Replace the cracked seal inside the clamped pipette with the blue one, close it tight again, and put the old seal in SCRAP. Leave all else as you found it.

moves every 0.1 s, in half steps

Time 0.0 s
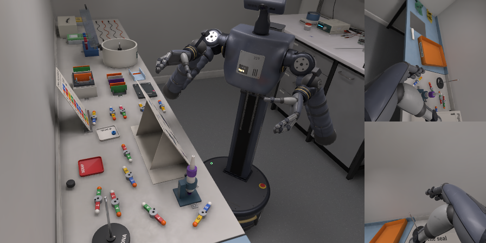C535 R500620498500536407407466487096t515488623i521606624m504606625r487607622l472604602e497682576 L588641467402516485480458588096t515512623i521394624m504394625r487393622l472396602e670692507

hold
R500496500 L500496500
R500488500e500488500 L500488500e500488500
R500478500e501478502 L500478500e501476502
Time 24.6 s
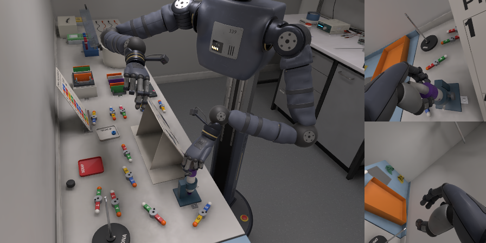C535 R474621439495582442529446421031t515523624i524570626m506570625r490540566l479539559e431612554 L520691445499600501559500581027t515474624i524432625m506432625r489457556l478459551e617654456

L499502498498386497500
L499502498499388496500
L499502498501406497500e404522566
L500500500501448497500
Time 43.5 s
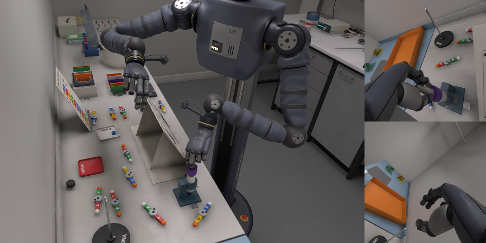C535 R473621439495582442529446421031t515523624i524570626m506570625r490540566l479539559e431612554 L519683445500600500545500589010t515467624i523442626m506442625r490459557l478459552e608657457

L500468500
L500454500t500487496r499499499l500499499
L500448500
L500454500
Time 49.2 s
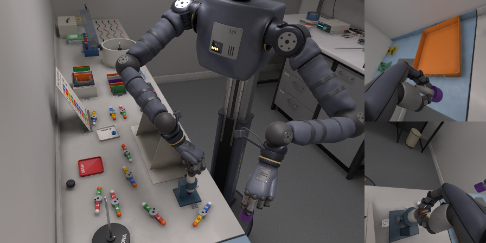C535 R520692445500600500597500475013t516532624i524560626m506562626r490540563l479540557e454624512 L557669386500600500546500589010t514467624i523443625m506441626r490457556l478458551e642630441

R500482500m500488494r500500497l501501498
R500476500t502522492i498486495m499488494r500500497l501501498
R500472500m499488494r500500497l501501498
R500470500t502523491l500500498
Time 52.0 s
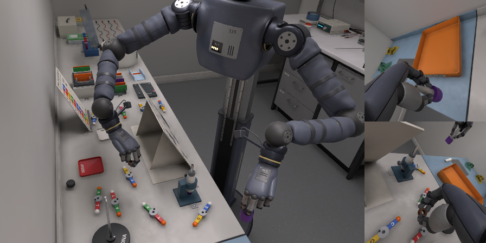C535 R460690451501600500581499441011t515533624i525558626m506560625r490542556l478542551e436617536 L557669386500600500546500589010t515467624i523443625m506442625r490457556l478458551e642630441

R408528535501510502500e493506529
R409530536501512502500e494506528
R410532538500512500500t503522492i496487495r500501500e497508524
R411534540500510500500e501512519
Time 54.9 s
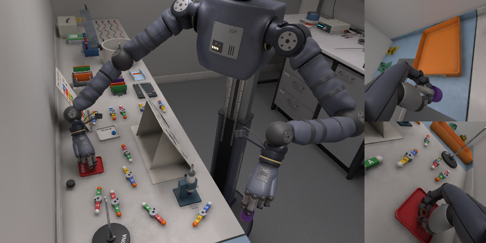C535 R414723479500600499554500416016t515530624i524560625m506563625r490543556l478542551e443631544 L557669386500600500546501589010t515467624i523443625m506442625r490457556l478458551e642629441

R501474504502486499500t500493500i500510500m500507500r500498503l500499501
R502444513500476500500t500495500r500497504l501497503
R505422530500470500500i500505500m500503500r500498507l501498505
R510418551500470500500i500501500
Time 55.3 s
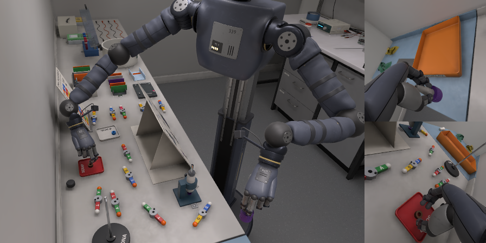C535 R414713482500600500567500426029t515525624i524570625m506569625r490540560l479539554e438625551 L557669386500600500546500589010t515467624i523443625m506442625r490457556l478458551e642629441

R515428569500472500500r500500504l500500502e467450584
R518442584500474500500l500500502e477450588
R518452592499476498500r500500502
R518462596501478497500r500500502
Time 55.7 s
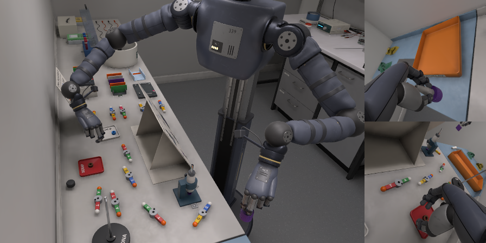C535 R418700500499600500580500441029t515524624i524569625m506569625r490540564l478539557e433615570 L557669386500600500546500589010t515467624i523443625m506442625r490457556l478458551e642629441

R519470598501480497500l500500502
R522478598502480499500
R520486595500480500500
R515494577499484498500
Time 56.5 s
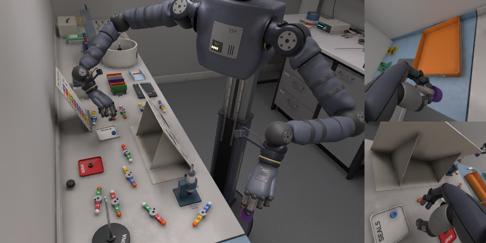C535 R424695528500600500591500459029t515524624i524569625m506569625r490540566l478539559e434604591 L557669386500600500546500589010t515467624i523443625m506442625r490457556l478458551e642629441

R500500500
hold
R501506504500506500500
R502514506500514500500
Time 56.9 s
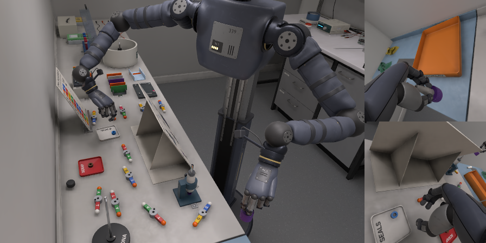C535 R424696529500600500590500456029t515524624i524569625m506569625r490540566l478539559e434604591 L557669386500600500546500589010t515467624i523443625m506442625r490457556l478458551e642629441

R505526511500524500500
R506534516500530500500
R508538519500536500500
R508540519500538500500
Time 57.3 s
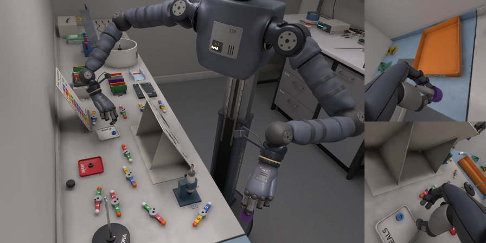C535 R425703532500600500577500436029t515524624i524569625m506569625r490540566l478539559e436604594 L557669386500600500546500589010t515467624i523443625m506442625r490457556l478458551e642629441

R508540519500538500500e504494514
R506540520498536501500
R505538518498536501500
R507538517500536500500
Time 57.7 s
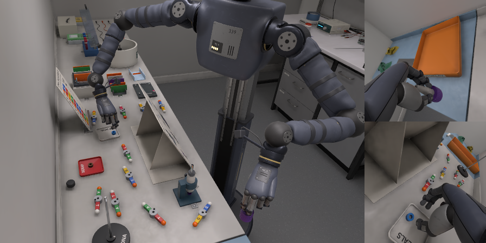C535 R427712536500600500557500418029t515524624i524569625m506569625r490540566l478539559e437604597 L557669386500600500546500589010t515467624i523443625m506442625r490457556l478458551e642630441

R506532513500528500500
R505522511500520500500
R502512506500512500500
hold
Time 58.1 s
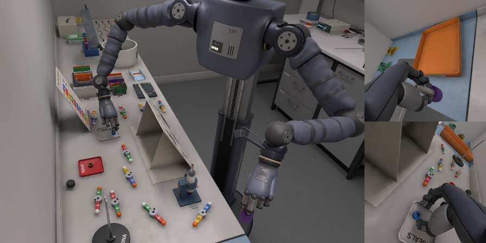C535 R427716538501600500545500411029t515524624i524569625m506569625r490540566l478539559e439605599 L557669386500600500546500589010t515467624i523443625m506442625r490457556l478458551e642630441

hold
hold
R500510500
R499520503
R501524502
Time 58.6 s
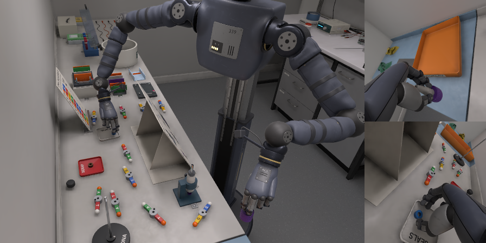C535 R427719538501600500545500411029t515524624i524569625m506569625r490540566l478539559e439607598 L557669386500600500546500589010t515467624i523443625m506442625r490457556l478458551e642630441

R498524501
R500522500
R500518500
R500510500
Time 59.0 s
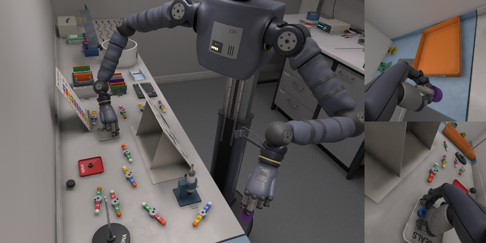C535 R427723538501600500545500411029t515524624i524569625m506569625r490540566l478539559e440611596 L557669386500600500546500589010t515467624i523443625m506442625r490457556l478458551e642630441

R501504502
hold
R500500500
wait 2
Rt500504500i500495500m500495500 Lt499488496i499506498m500508496
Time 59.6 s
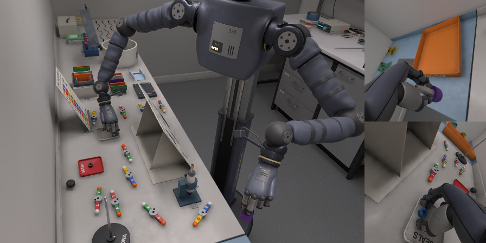C535 R427723538501600500545500411029t515524624i524569625m506569625r490540566l478539559e440612596 L557669386500600500546500589010t515467624i523443625m506442625r490457556l478458551e642630441

hold
R500500500i500495500
Rt500503500i499495500m500495500
Rt500503500i500495500m500495500
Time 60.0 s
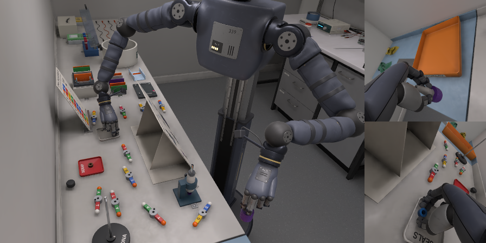C535 R427723538501600500545500411018t515529624i524563625m506562625r490540566l478539559e440612596 L557669386500600500546500589010t514468624i523443625m507442625r490457556l478458551e642630441

Ri500495500
Rt499503500i500495500m500495500
Rt499499500i500494500m501500500 Lt501487496
Rt500504499i499498499m500498499
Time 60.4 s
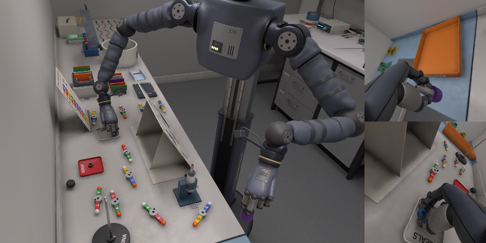C535 R427723538501600500545500411015t515528625i524558626m506560626r490540566l478539559e440612596 L557669386500600500546500589010t514468624i523443625m507442625r490457556l478458551e642630441

Rt501513496i499496498m500495497r500500498l501500498
Rt503522494i498493497m499491496r500500497
Rt503522493i498491497m499491496l501501497
Ri498489496m499490495r500500497
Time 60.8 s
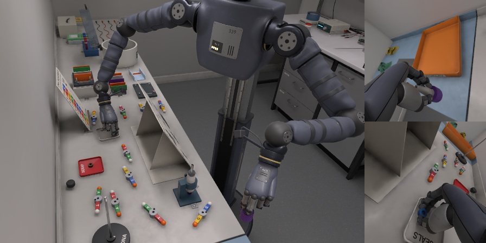C535 R427723538501600500545500411012t516532624i524559626m506559625r490540563l479540557e440612596 L557669386500600500546500589010t514468624i523443625m507442625r490457556l478458551e642630441

Rm500489495r500500497l501501498
R498492497500496500500l500500498
R493476490500490500500r500500497l500500498
R486458471501484502500
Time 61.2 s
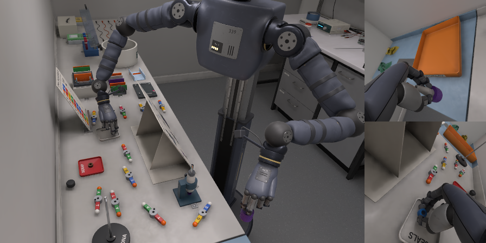C535 R426720537500600500550500413012t516532624i524558625m506559625r490540560l479540554e439611596 L557669386500600500546500589010t514468624i523443625m507442625r490457556l478458551e642630441

R482448444500480500500r500501497l500501498 Lt502487496m499508496
R485446423500480500500
R496452411500482500500
R507456406500484500500r500501498l500501498e482500454
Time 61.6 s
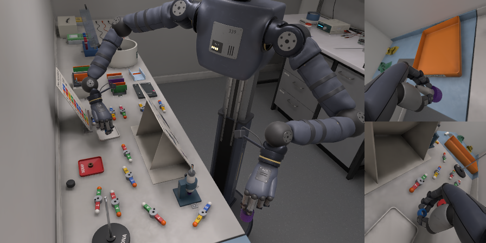C535 R424709520500600500561500421012t516532624i524558625m506559625r490541558l478541553e436610590 L557669386500600500546500589010t515468624i523443625m506442625r490457556l478458551e642630441

R516460405500486500500
R525464407500486500500
R536468409500488500500
R541468410500488500500r500502499
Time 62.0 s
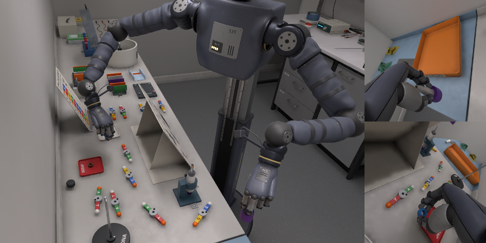C535 R430701500500600500569500428012t516532624i524558625m506559625r490542556l478542551e433611579 L557669386500600500546500589010t515468624i523443625m506442625r490457556l478458551e642630441

R547470411500488500500
R552472412499490498500
R557472416499490498500e496504443
R561474421498490501500e496504436
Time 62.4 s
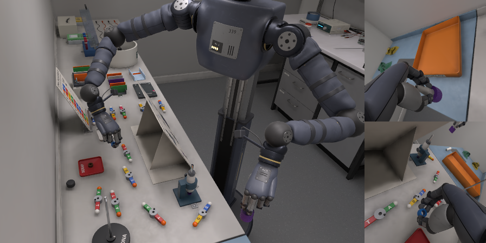C535 R442695481500600500575500434012t516532624i524558625m506559625r490543556l478542551e431614567 L557669386500600500546500589010t515468624i523443625m506442625r490457556l478458551e642629441

R563474422498490501500e498504436
R568476426500490500500
R571476429500490500500
R574478431500490500500
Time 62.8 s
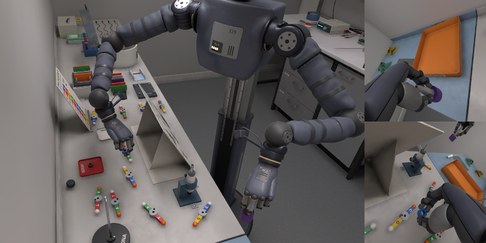C535 R456690465500600500580500439012t516532624i524558625m506559625r490543556l478542551e432615553 L557669386500600500546500589010t515468624i523443625m506442625r490457556l478458551e642630441

R579480435500490500500
R582480439500490500500e515502432
R585480444499490498500e517498431
R587480447497488499500
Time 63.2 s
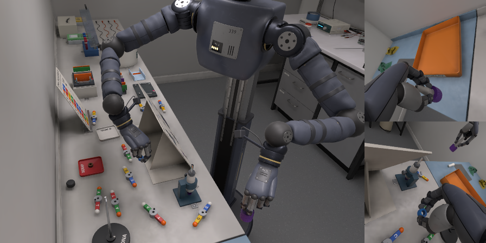C535 R474686452500600500584500446012t516532624i524558625m506559625r490543556l478542551e435616538 L557669386500600500546500589010t515468624i523443625m506442625r490457556l478458551e642629441

R590482455498488501500
R593482460500488500500
R598482466500488500500 Lt500487496m500507496
R599484475500486500500e531498441
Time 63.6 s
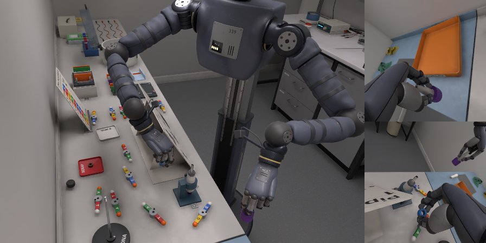C535 R495682443500600500589500454012t516532624i524558625m506559625r490543556l478542551e441617524 L557669386500600500546500589010t515468624i523443625m506442625r490457556l478458551e642630441

R600486484499484498500
R599488497499482498500
R595490513500478500500
R574492518500478500500
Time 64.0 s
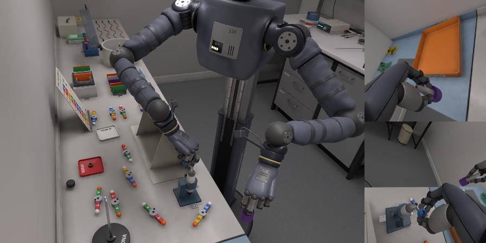C535 R516680443500600500595500468012t516532624i524558625m506559625r490543556l478542551e448617514 L557669386500600500546500589010t515468624i523443625m506442624r490457556l478458551e642630441

R543496517500480500500
R517500511500486500500
hold
hold
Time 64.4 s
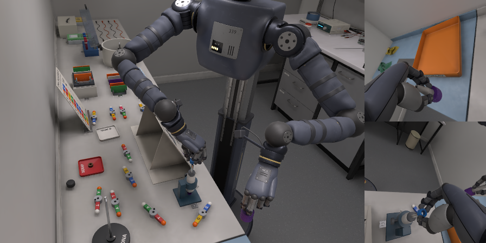C535 R520680445500600500597500476012t516532624i524558625m506559625r490543556l478542551e450618511 L557669386500600500546500589010t515468624i523443625m506442624r490457556l478458551e642630441

hold
hold
R501508502
R501516502
R501518502
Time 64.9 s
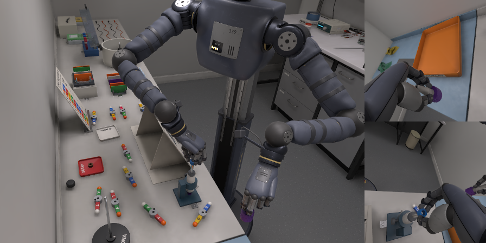C535 R520681445500600500597500476012t516532624i524558625m506559625r490543556l478542551e451619512 L557669386500600500546500589010t515468624i523443625m506442624r490457556l478458551e642630441

R501516502m499490496
R501516502
R500518500
R500522500e504504499
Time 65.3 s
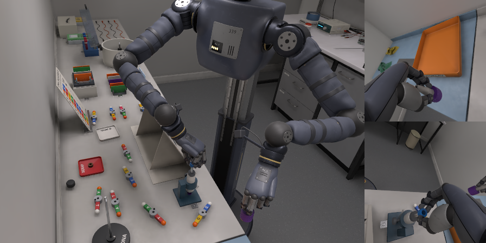C535 R520684445500600500597500476011t516532624i524558625m506559625r490543556l478542551e452620512 L557669386500600500546500589010t515468624i523443625m506442624r490457556l478458551e642630441

R498528501
R498536501
R498542501 Lt499487496m500506497
R498544501
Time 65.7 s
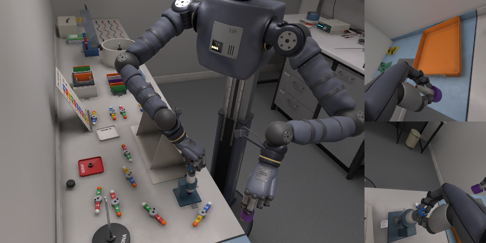C535 R520689445500600499597500476011t517532624i524558625m505558625r490543556l478542551e453622512 L557669386500600499546501589010t515468624i523443625m506442624r490457556l478458551e642629441

R499540503
R499528503t499520493m500492497
hold
R497518502
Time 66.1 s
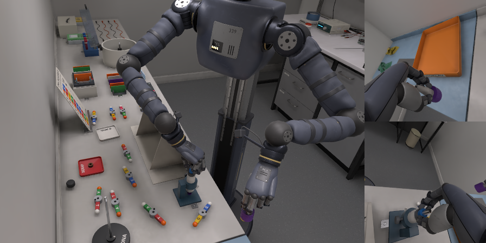C535 R520692445500600499597499476011t517531624i524557625m505557624r490543556l478542551e454624512 L557669387500600499546501589010t514467624i523443625m506441625r490457556l478458551e642629441

Lt502487496m500507497
R497516502
R497510502
R497502502
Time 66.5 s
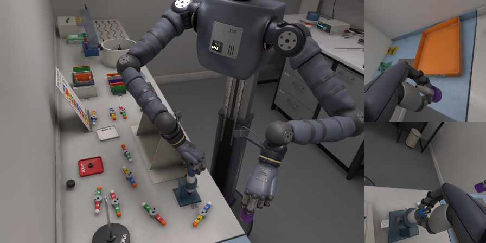C535 R520692445500600499597500476011t517531624i524557625m505558624r490543556l478542551e454624512 L557669386500600500546501589010t514467624i523443625m506442625r490457556l478458551e642629441

R497498502t501521493m500491497
R498498501
R498498501
hold
Rt501519493m500489495
hold
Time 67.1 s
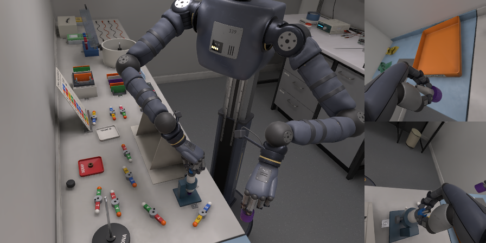C535 R520692445500600500597500476011t517532624i524558625m506558625r490543556l478542551e454624512 L557669386500600500546500589010t514467624i523443625m506442625r490457556l478458551e642629441

Rt500515495i498492497m500492496
Rt500505499i499497499m500497499
Rt500499500i500501500m500501500
Rt500498500i500502500m500502500
Rt500497500i500503500m500503500
Rt500497500i500503500m500504500
Ri500503500
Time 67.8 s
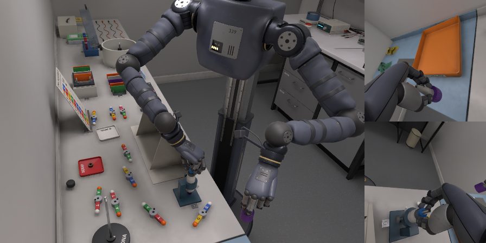C535 R520692445500600500597500476019t517528624i524562626m506562625r490543556l478542551e454624512 L557669386500600500546500589010t514467624i523443625m506442625r490457556l478458551e642629441

Rt500499500 Lt503487496m499507497
Rt499500500i500503500m500502500r500499502l500499501
R500498500t499501500r500498506l501498505
R500494500i499501500r500498504l500499504
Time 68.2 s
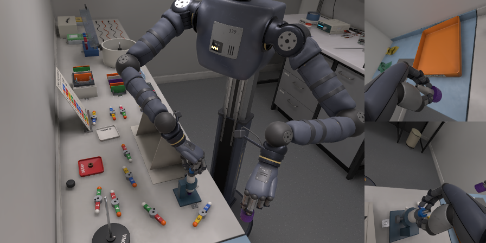C535 R520692445500600500597500476022t516527624i524565626m506565625r490542558l478541552e454624512 L557669386500600500546500589010t516467624i524443625m506442625r490457556l478458551e642629441

R500484500t499501500m501501500r500497504l501498504
R498478501r500498504l501498503
R497484499 Lt500487496
Rl500500502
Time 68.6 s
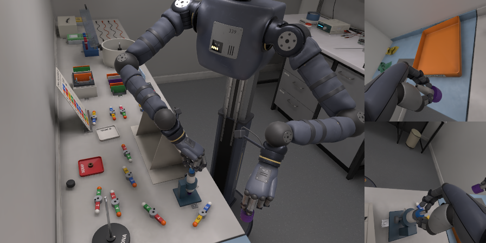C535 R519688445500600500597500476022t515528624i524565626m506566625r491539563l479538557e453622512 L557669386500600500546500589009t516467624i524443625m506442624r490457556l478458551e642629441

R502498499r500500502
Rl500500501
Rt500504500i500495500m500495500r500501502l500501502
Rt500505500
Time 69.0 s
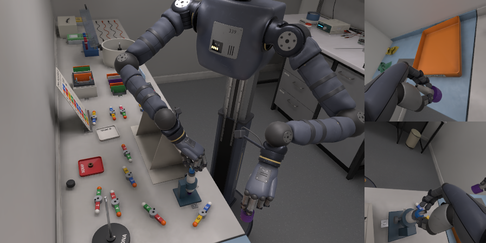C535 R520688445500600500597500476021t515529624i524564626m507565625r491540565l479538559e453622512 L557669386500600500546500589009t516467624i524443625m506442625r490457556l478458551e642629441

Ri500494500m500495500
Rt500501500i500499500m500499500
Rt500507498i499495499m500496499r500500499l500500499
Rt500502500i500499500m500498500r499500500 Lt499487497m500506498
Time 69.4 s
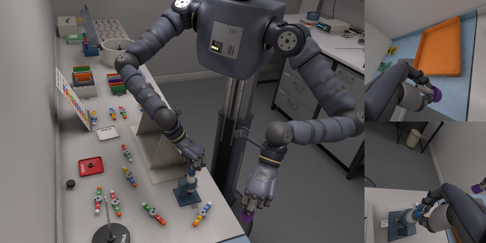C535 R520688445500600500597500476008t515535624i523558625m507559625r490540566l478539560e453622512 L557669386500600500546500589009t516467624i524443625m506442625r490457556l478458551e642629441

Rt500506499i500496499m500496499r500500499
Rt501511496i499494498m499495497r500500497l501500498
Rt500500501i500501500m500501500r500500501l500500501
R500502500m500502501r500500501
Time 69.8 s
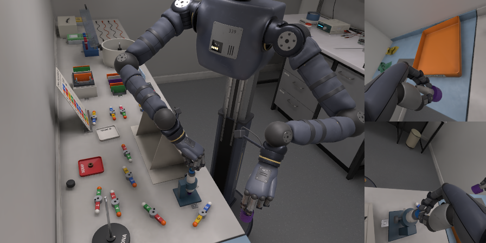C535 R519688445500600500597500476005t515537624i523556625m506557624r490540565l479539559e453622512 L557669386500600500546500589010t515467625i524443625m506441625r490457556l478458551e642629441

R500506500t499497501i501504501m500503502
R500512500m500501501
R501514502i500501500
R498514501
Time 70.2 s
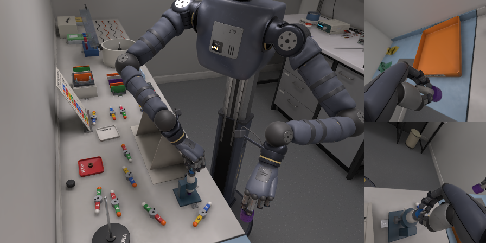C535 R520689445500600499597500476009t515534625i524559625m506557624r490540566l478539560e453623512 L557669386500600500546501589010t515467625i524443625m506441625r490457556l478458551e642629441

R498516501t500501500i500499500
R497518502m500503502
R497518502
Rt501503500m501505503
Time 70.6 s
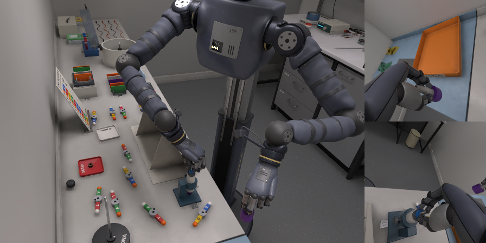C535 R520690445500600499597499476009t515533625i524558626m506556623r490540566l478539560e454623512 L557669387500600499546501589010t515467625i524443625m506441625r490457556l478458551e642629441

Rm501505504
Rt501503499m501506504
Rt500503499
R497516502t500499499i500504500m500511504
R497504502t500490499i500512500m500522504e496494498
R497490502503502501500t500485499i500514500m500527504
